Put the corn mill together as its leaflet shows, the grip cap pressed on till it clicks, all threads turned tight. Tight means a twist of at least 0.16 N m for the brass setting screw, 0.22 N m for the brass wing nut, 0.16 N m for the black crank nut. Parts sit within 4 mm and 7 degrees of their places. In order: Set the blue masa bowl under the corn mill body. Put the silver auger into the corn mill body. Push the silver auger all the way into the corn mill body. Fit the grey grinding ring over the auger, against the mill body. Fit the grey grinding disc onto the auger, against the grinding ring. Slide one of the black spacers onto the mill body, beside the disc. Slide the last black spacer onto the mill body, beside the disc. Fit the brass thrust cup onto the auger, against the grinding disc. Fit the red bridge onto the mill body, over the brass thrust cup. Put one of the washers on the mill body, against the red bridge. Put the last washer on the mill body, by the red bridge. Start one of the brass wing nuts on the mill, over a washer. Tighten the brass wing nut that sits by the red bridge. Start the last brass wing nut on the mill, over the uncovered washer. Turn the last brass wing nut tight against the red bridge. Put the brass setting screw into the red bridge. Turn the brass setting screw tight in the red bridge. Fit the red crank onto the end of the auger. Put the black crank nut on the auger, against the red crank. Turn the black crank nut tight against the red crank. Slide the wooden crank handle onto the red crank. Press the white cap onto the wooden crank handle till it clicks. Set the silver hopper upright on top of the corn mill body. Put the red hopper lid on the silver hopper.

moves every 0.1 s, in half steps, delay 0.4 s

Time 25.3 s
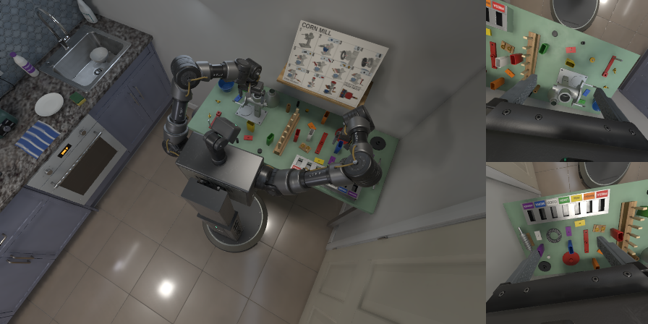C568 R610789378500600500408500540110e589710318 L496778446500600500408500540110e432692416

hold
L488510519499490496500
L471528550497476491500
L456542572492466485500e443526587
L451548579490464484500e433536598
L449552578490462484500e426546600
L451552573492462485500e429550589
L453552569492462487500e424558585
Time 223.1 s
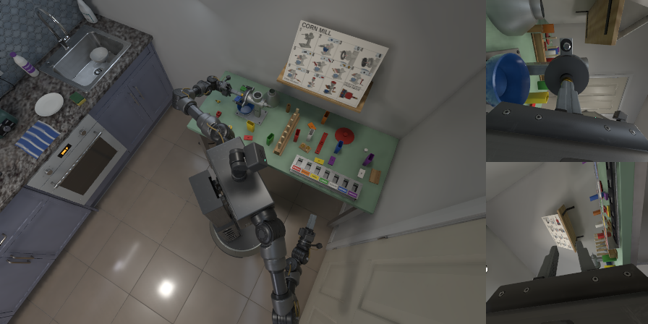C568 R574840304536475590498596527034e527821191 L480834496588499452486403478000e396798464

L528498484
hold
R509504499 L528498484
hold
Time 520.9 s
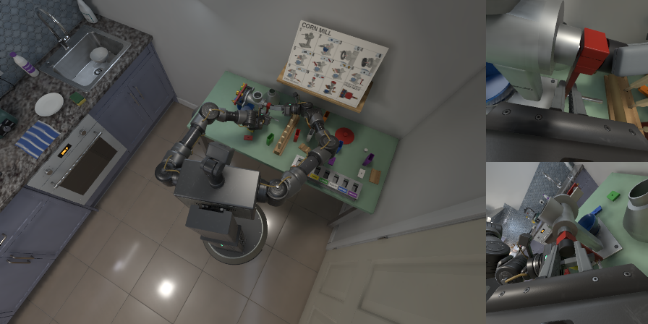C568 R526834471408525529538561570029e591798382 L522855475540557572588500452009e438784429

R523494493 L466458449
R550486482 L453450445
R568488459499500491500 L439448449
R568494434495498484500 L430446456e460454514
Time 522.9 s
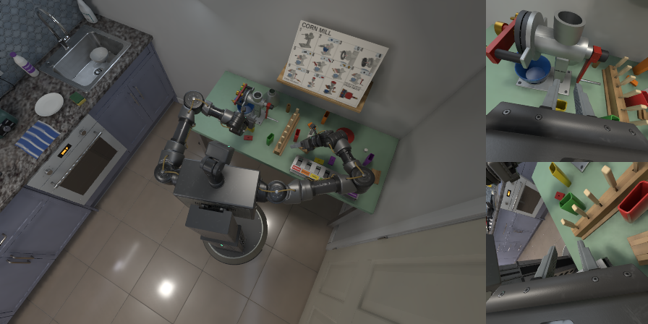C568 R555838402428567515563555554040e615778330 L497835458540556572588499452028e422766435

hold
hold
hold
R501500498 L499500497
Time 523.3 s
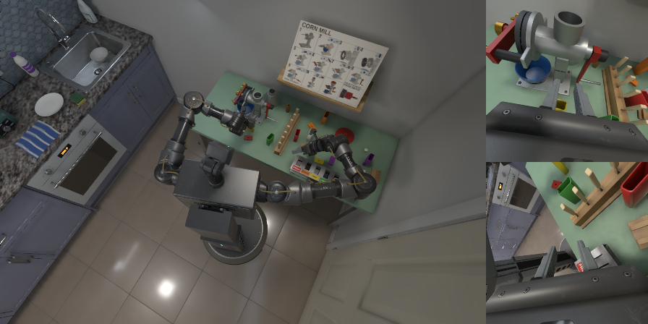C568 R556838397431571514565553554040e615779324 L497835458540556572588499452028e422766435

hold
hold
hold
B500500495
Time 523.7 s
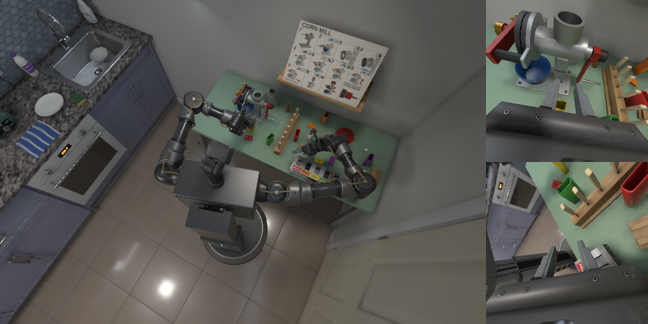C568 R556838397431571514565553554040e615778324 L497835458540556572588499452028e422766435

B500500482
R501500498 L503500499 B500500466
B500500459
B500500468
B500500485
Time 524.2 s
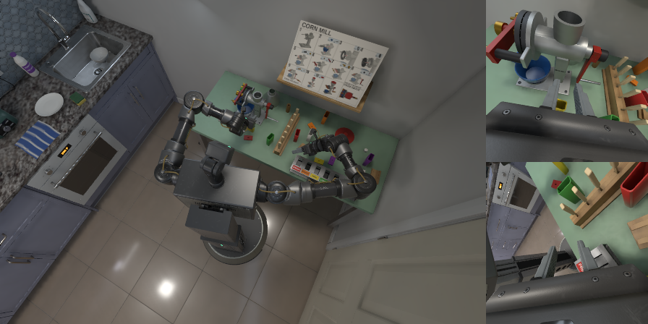C568 R557839396431571514565553554040e616778324 L498835458540556572588499452028e422766435

R494498504 L492500504
R492498506
hold
hold
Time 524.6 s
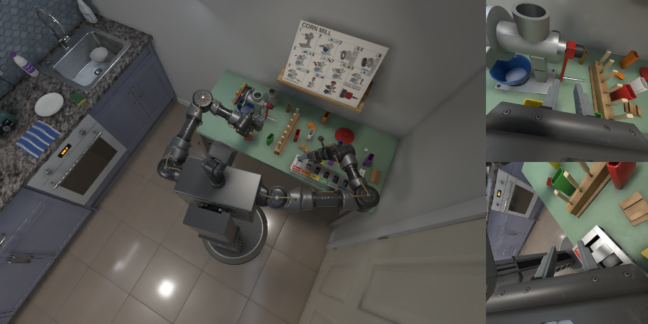C568 R565839386432570521570553547040e616779308 L512835452547556568582499443028e434766437

hold
hold
hold
hold
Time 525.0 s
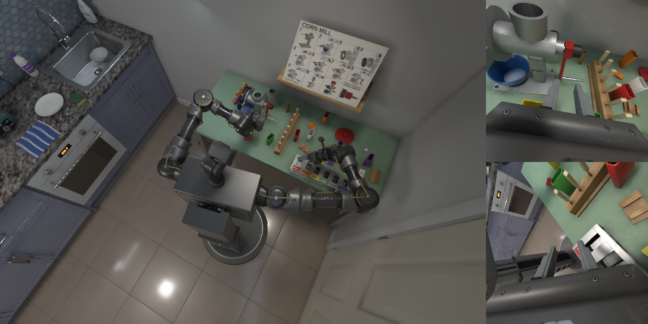C568 R564838386432571521570553547040e615779307 L511835453547556568582499443028e434766437

hold
R495494515503506505500 L468480507e477458501
R490488530507514511500 L434460515e446434506
R485482539508518513500 L414446520
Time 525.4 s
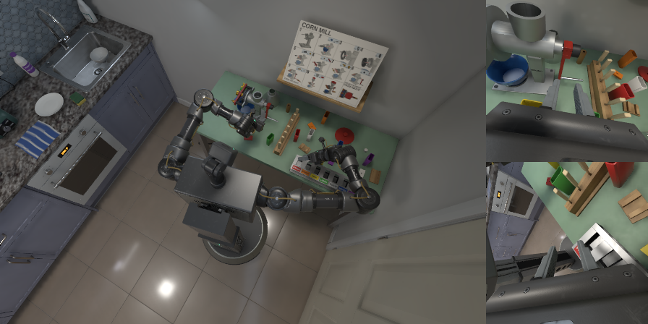C568 R564839386432571521570553547040e615779307 L512835452547556568582499443028e434766437

R483482541508518513500 L410450519
R484484543506518513500 L414450520
R486488542505518512500 L422454519
R487488540505518512500 L452472512
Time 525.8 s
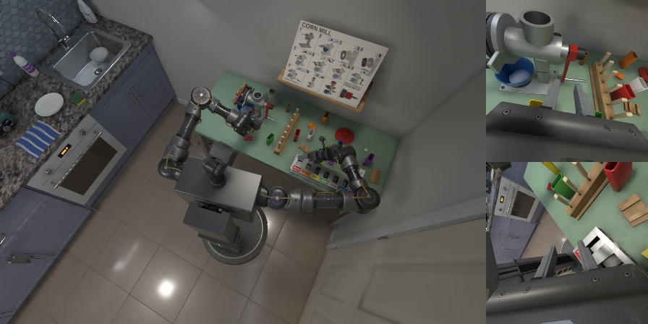C568 R564838389431568525570555545040e616779307 L506831454547556568582500443028e430759438

R485486539505518512500 L482488505
R485488541505518512500
R485490546503518511500
R485492548501520511500
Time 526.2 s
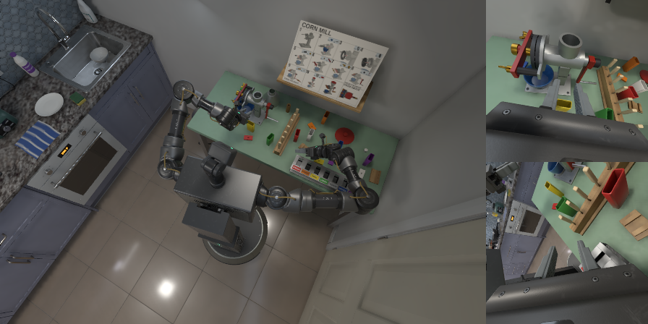C568 R560834397429560537571559539040e616780307 L488821458548556568582499443028e411752440

R483490547501520511500
R481492546501520509500
R482492549499520508500 L498500499
R481494551497520510500
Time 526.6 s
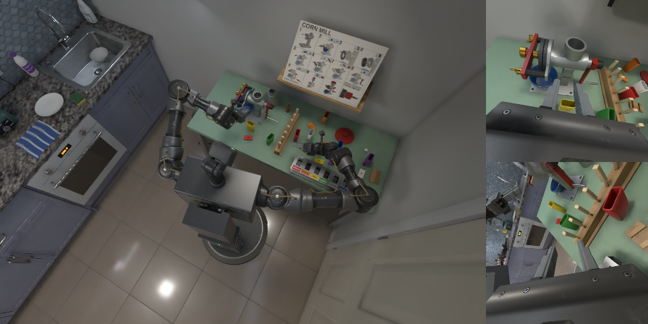C568 R558832406430554547570564532040e616781310 L486820458547556568582499443028e408751440

R483494553495520509500
R482498555494520506500e497494547
R483500553494518504500e492494550
R483502553492518504500e496494551
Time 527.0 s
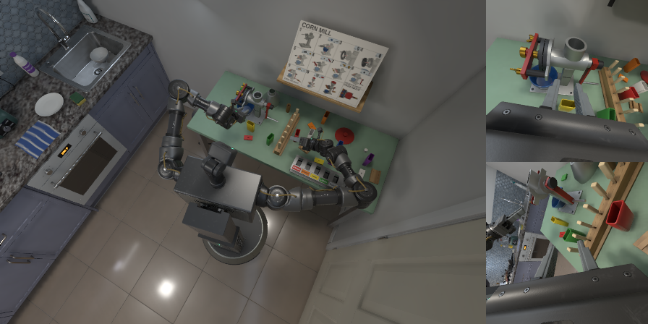C568 R554831415434549556569569522040e616782315 L486820458547556568582499443028e408751440

R483504553491520503503e494496553
R483504553491520501500
R485506554490518499500
R487508553488518498500
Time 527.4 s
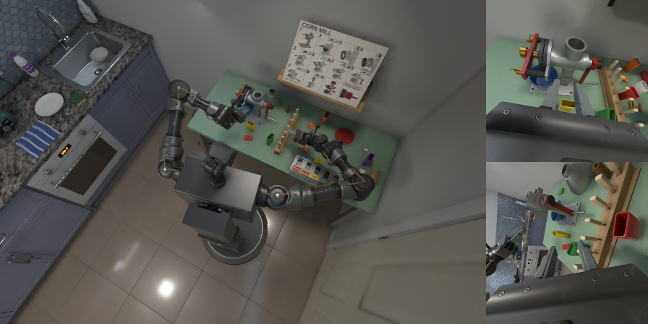C568 R551830427439548563568573510040e615781325 L486820458547556568582499443028e408751440

R487508553488518498500
R490510549489516496500
R491510548487516494500
R493512546488516492500
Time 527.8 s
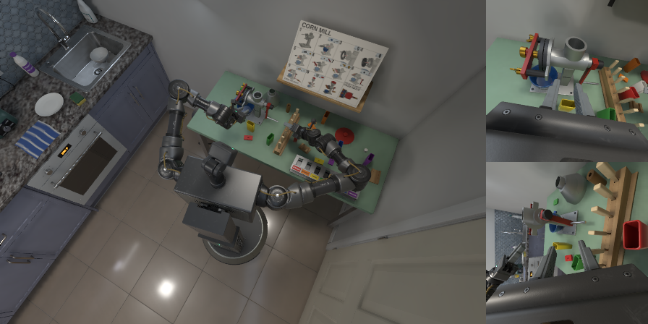C568 R547831437447552567567574496043e613781336 L486820458547556568582499443028e408751440

R493514548486516491503
R495522559481518488500e451468585
R498526573476522482500
R501530576474524475500
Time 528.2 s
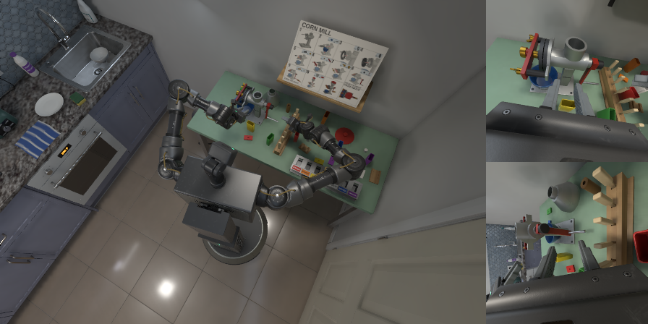C568 R545833448456559568568571482043e609778349 L486820458547556568582499443028e408751440

R504532571476524471500
R509530564478522470500
R514530559479520468500
R518530554479518466500
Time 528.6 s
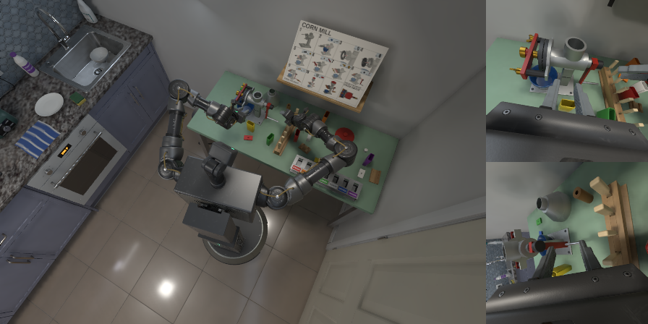C568 R545837460470570564570562465046e600773365 L486820458547556568582499443028e408751440

R519528550479516466500
R517522539485512470500
R514518528489510475500
R515516519492508480500
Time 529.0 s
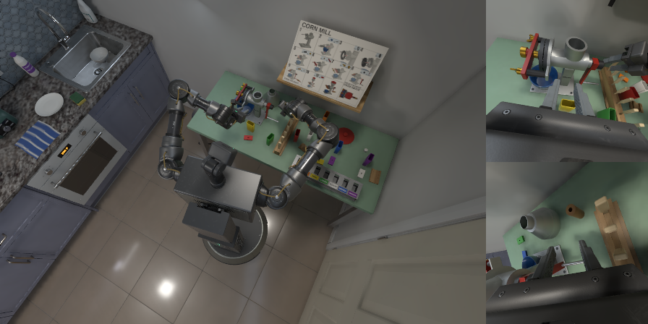C568 R546844473494584554573541445046e581768385 L486820458547556568582499443028e408751440

R517516520492506480500
R523528526491506476500
R524538531489506475500
R514530521493504483500
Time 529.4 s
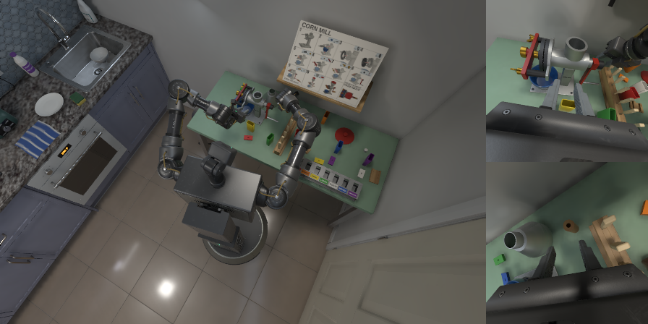C568 R550848482516588544574519435046e562768397 L486820459547556568582499443028e408751440

R506510508
hold
hold
hold
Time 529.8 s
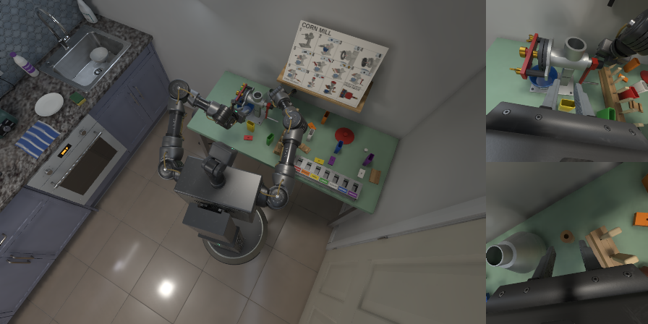C568 R554854487531588537572503431046e545775404 L486820458547556568582499443028e408751440

hold
R497502503 L499502504
hold
hold
